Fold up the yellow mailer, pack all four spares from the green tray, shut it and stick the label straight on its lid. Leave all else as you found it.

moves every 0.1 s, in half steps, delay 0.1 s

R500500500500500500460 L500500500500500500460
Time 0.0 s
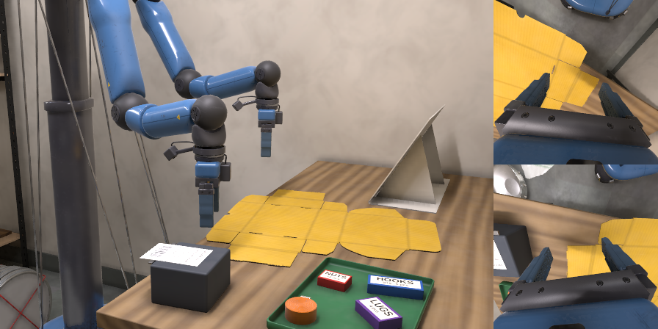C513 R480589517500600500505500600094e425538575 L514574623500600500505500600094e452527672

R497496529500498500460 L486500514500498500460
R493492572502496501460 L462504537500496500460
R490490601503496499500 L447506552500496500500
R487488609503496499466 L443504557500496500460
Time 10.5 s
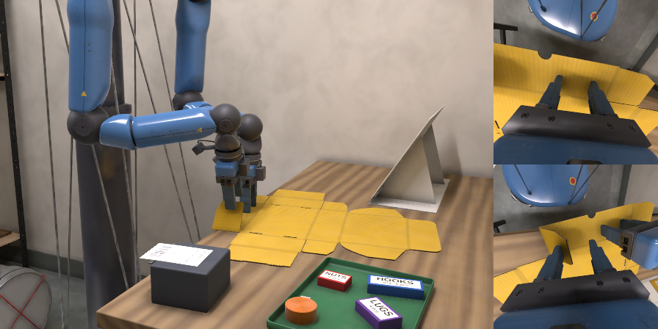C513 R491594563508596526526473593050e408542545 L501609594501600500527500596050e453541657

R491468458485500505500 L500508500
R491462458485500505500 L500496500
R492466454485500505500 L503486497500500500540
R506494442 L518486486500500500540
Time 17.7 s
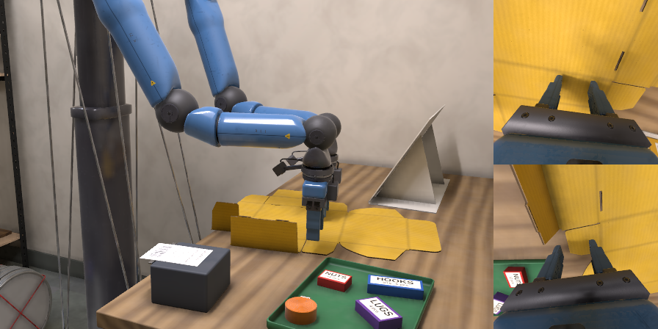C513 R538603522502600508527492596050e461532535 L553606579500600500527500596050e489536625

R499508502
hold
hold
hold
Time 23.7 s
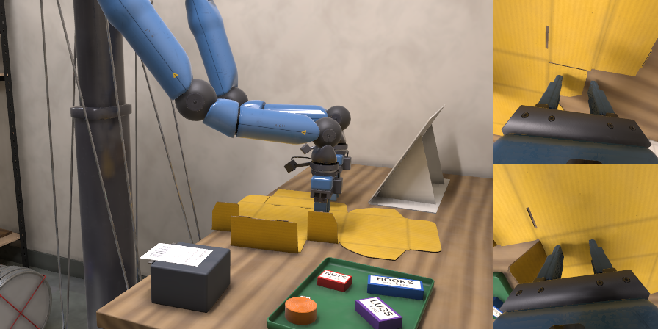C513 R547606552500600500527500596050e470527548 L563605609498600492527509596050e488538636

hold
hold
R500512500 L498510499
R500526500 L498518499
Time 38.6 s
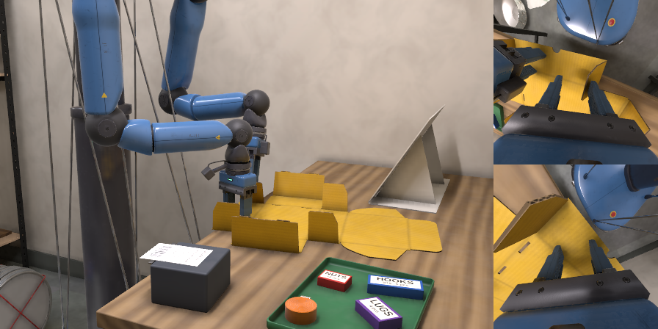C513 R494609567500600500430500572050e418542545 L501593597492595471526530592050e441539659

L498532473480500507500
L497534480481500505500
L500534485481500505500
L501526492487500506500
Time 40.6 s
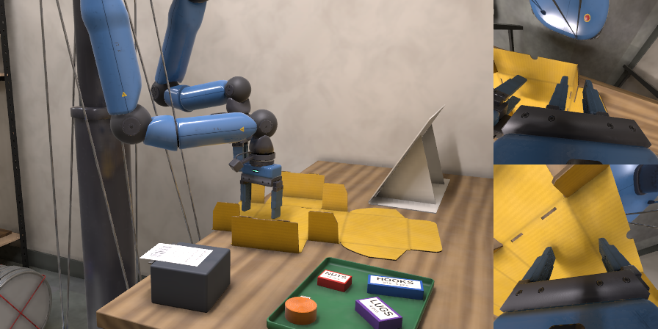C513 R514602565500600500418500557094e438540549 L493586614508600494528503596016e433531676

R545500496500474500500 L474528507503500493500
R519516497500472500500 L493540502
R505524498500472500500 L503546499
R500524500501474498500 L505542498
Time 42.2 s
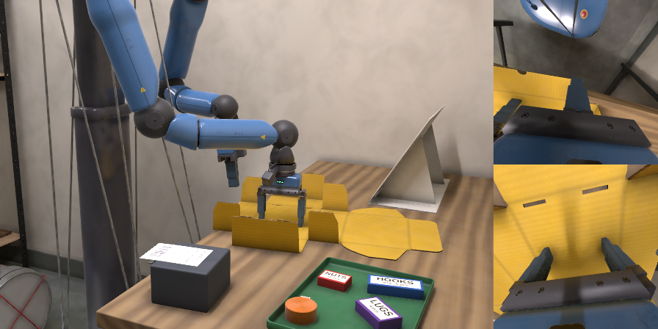C513 R522609565500600500404500527093e446538550 L490598615512599496527500596000e435531678

L529488492501500503500
L529478492502500505500
L532474491502500505500
L539474489502500505500
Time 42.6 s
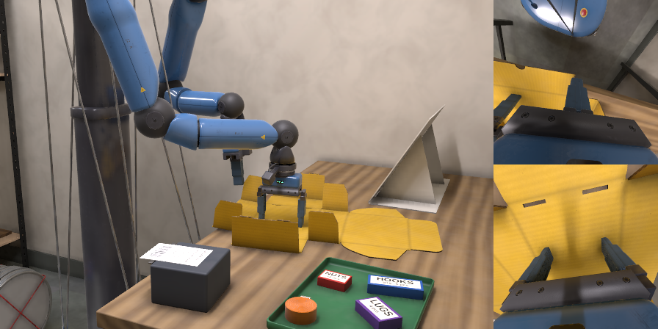C513 R522609565500600500404500527093e445538550 L495596614510599497527500596000e435533673

L546476486502500505500
R497530501 L553480485502500505500
L558486484500500506500
L559492482500500506500
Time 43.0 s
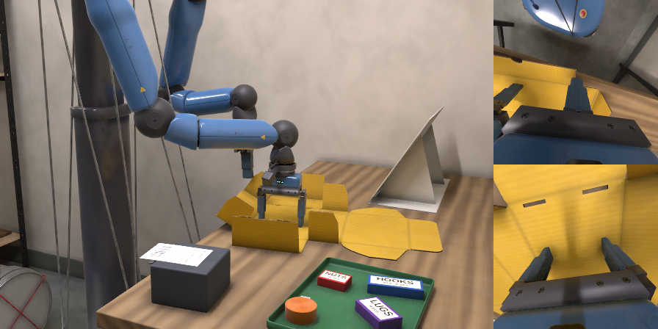C513 R522609565500600500404500527093e446538550 L502590612505600499527500596000e439537664

L560502483502500505500
L560512483502500505500
L560524485502500505500
L547528489
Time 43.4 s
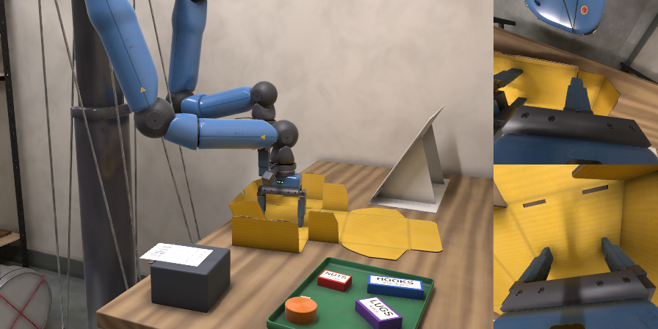C513 R522609565500600500404500527093e446538550 L515589607501600499527500596000e452541651

L499510502
L451488515500500500500
L429474522499500497500
L437464518498500493500
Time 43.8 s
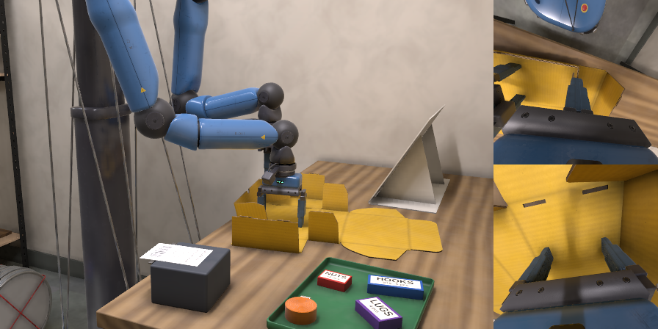C513 R522609565500600500404500527093e446538550 L512588609502600500527500596000e446540656

L495456502498500493500
L557458486497500497500
L592476474497500497500
L602496469498500493500
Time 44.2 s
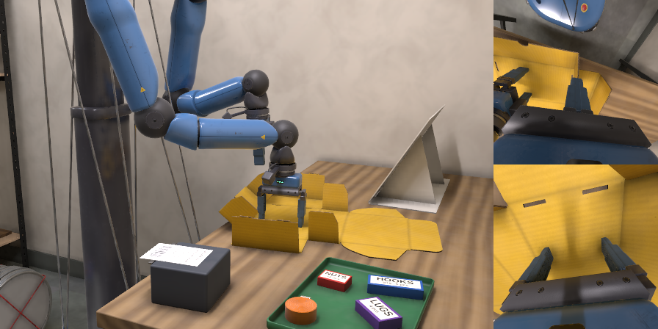C513 R522609565500600500404500527093e445538550 L514578608507600497527501596000e450541653

L606506471499500491500
L605508473497500490500
L605506473497500490500
L606506471497500490500
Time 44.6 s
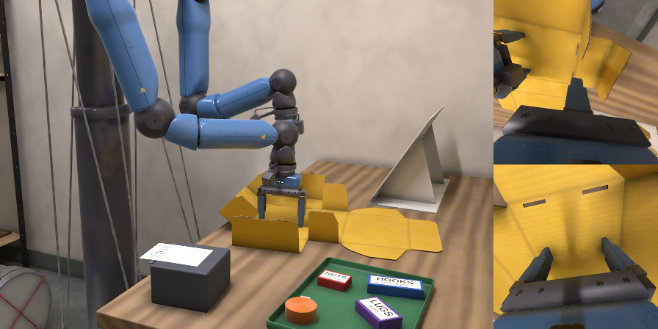C513 R522609565500600500404500527093e445538550 L536579602513599496527500596000e465542642

L606508471497500490500
L603508472497500490500
L603508472497500490500
L602510471497500490500
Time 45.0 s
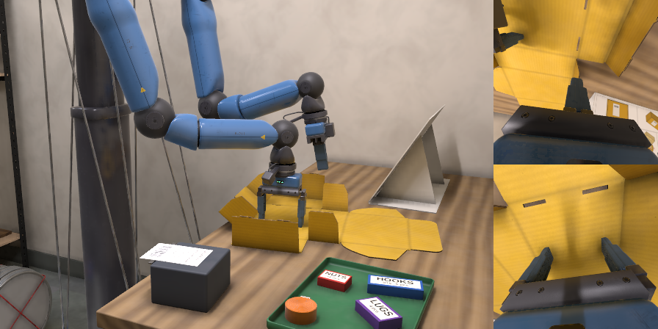C513 R522609565500600500404500527093e445538550 L559580595520598494527500596000e481540634

L589522477497500490500
L568542481498500493500
L537566489498500495500
L512580496499500497500
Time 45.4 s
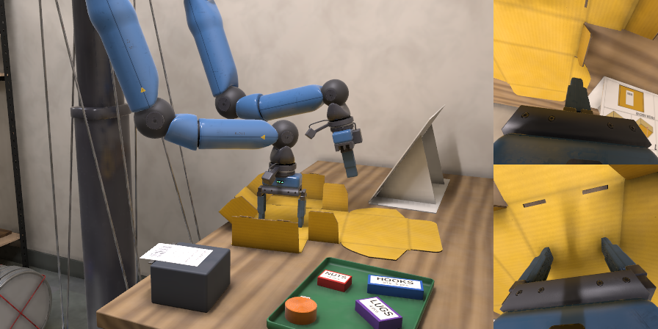C513 R522609565500600500404500527093e445538550 L575587591526596493527500596000e490537630

L502560501
L500528500
hold
L503506499
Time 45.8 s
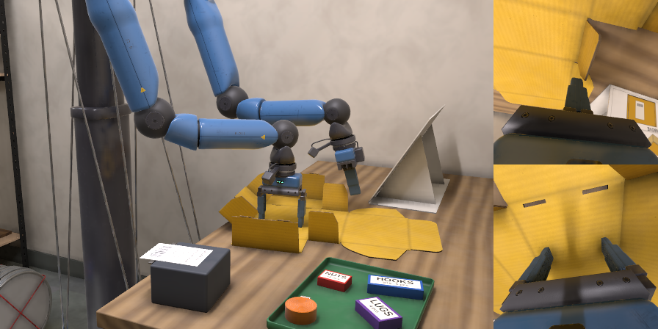C513 R522609565500600500404500527093e446538550 L575596591527596493527500596000e489538631

hold
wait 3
L506504500
L509506499
hold
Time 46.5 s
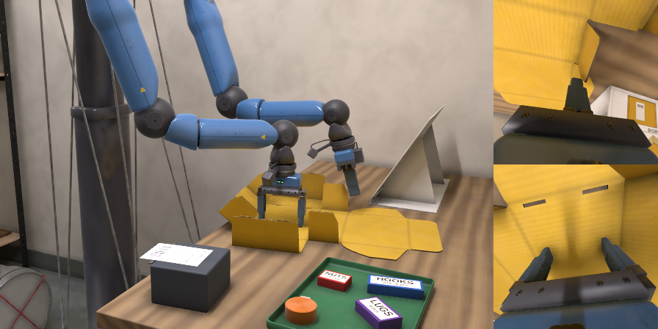C513 R522609565500600500404500527093e446538550 L575597591527596492527500596000e489538631

hold
L502504501
L490504505
L477502508
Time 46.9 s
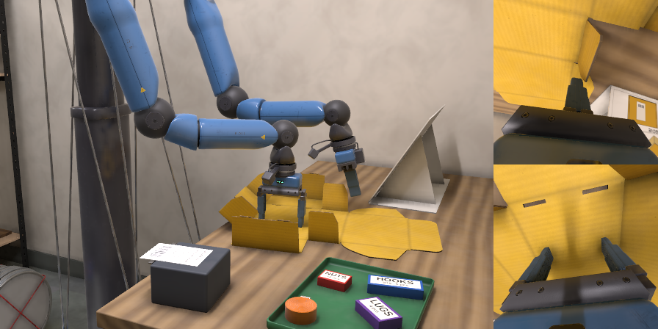C513 R522609565500600500404500527093e445538550 L576597591527596492527500596000e489537631

L476492508
L476484508
L471484508
L466484510
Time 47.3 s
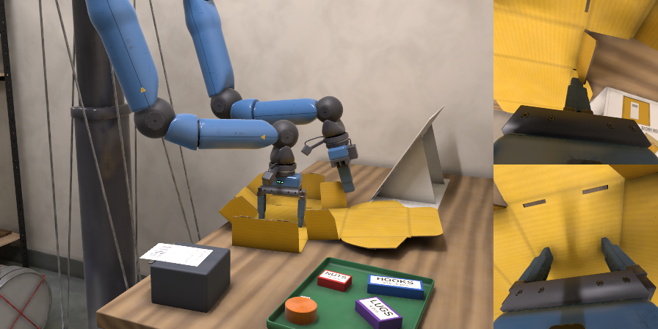C513 R522609565500600500404500527093e445538550 L571594592528596492527500596000e484539633

L461484512
L456488513
L452494513
L448500516
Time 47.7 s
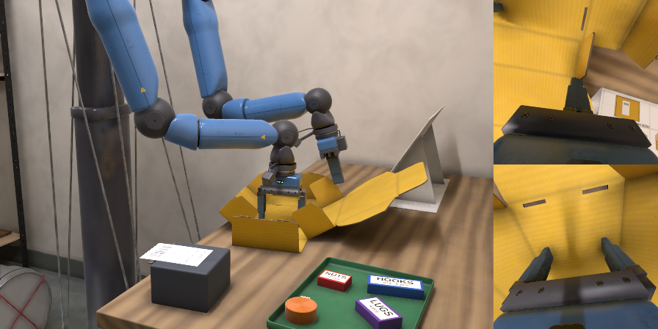C513 R522609565500600500404500527093e445538550 L562588595528596492527500596000e475541637

L448510516
L448518516
L447530515
R497524501500500500475 L454538514
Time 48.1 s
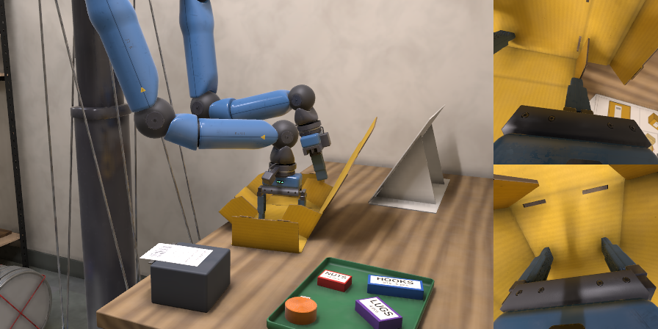C513 R522609565500600500404500527093e446538550 L550588598528596492527500596000e465542643

R494484500499500497500 L473532509
R490438498498500493500
R495400496499500491500 L501514503
R490396494498500493500
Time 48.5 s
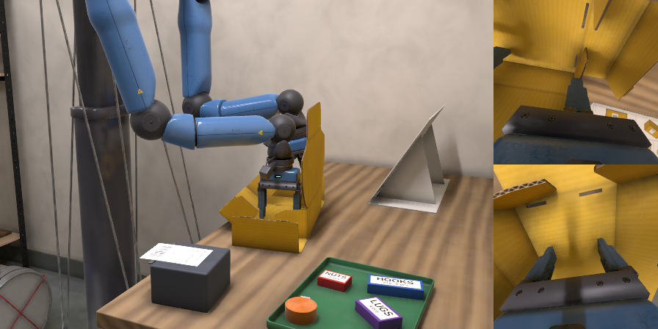C513 R521600564503600499404503527068e440540549 L545591599527596492527500596000e461543645

R472414483497500492500
R453438471498500495500
R435464457498500495500
R422482446
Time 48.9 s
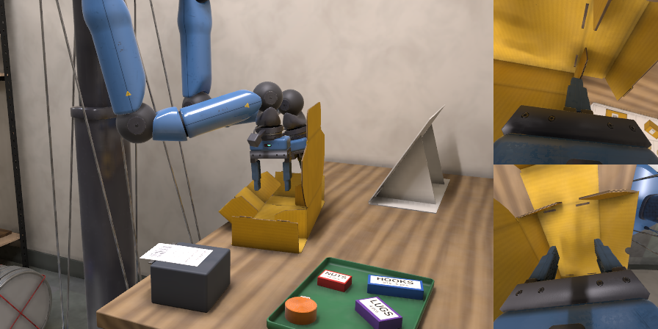C513 R513583560509600498404509527068e429542547 L545591599527596492527500596000e461542645

R422496446499500497500
R436506455
R467528474500500506500
R500544489501500513500
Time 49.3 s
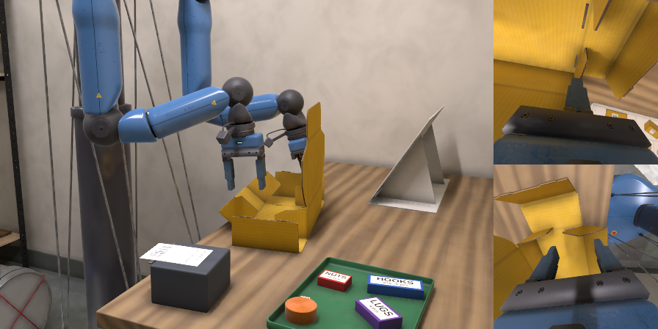C513 R497583549510599497404511527068e415542545 L545591599527596493527500596000e461542645

R522534494503500514500
R533514492504500512500
R536504491503500508500
R536506491501500503500
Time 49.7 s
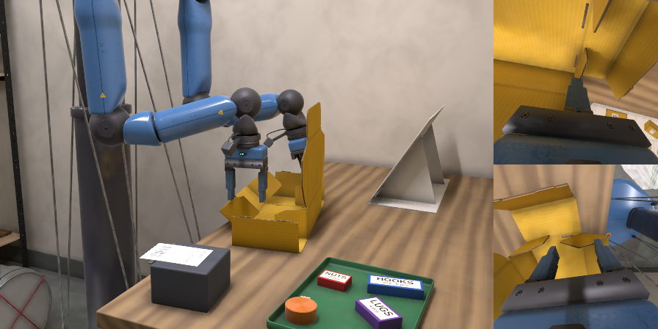C513 R502588547500600500404500527068e424542545 L545591599527596492527500596000e461542645

R539508489
R539512489
R539516489
R536520491
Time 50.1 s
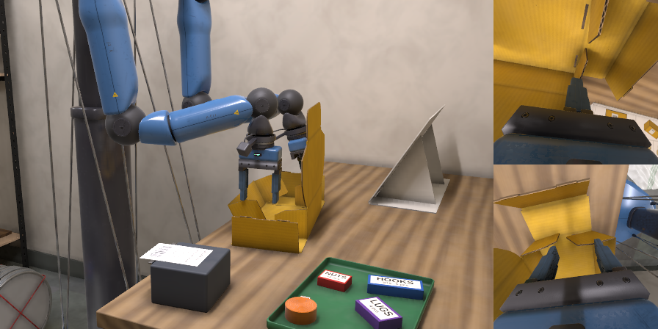C513 R509588545499600500404499527068e432541545 L545591599527596492527500596000e461542645

R529524492
R524528494
R514530497
R504532500 L502508501500500500540
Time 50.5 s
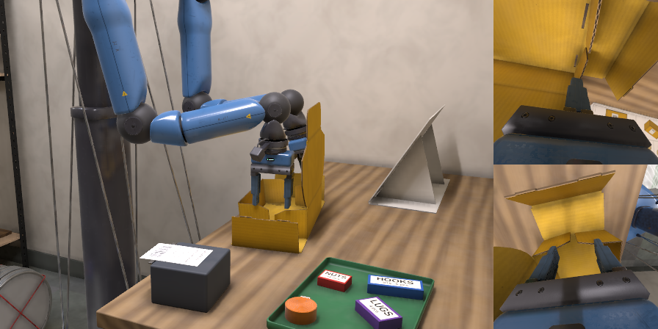C513 R516590544500600500404499527067e437541545 L545591599527596492527500596000e461542645

L501478503499500502540
R493526502 L501448509499500504540
L498454532499500508540
L492478559496502516540
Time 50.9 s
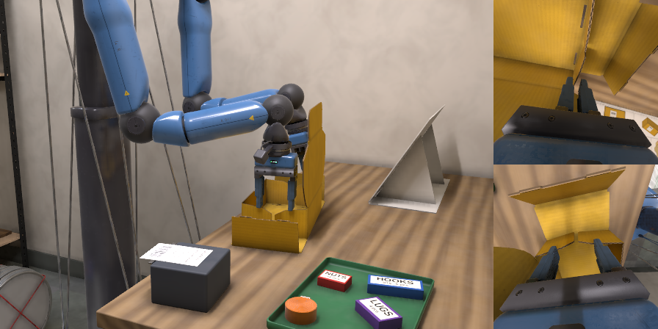C513 R517591543501600500404501527067e438541545 L545584601525596492527501596028e462542644

L488494575494502521540
L487502581495500524540
L488504579496500522530
L489502571495502519500
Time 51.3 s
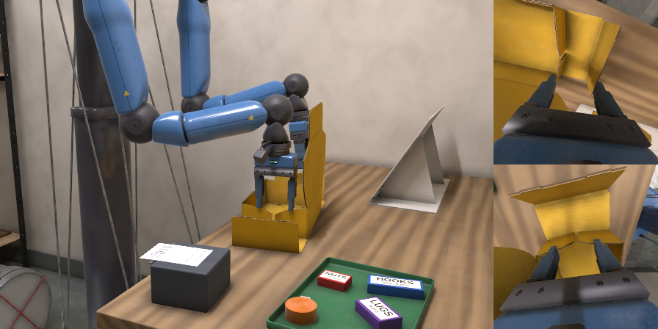C513 R517591543501600499404501527067e438541545 L542582618509599487527510596085e461542644

L492502546497502514500
L499502519
L501502503
hold
